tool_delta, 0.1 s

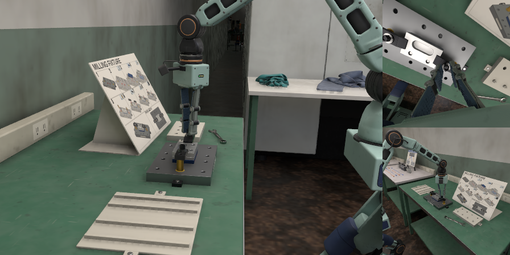R 3 294 1159, 0 100 0, -59 0 81, 20. Base. Camera 387, 1 25 97, 100 -3 0

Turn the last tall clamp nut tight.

R500500500500500449500 B500500500
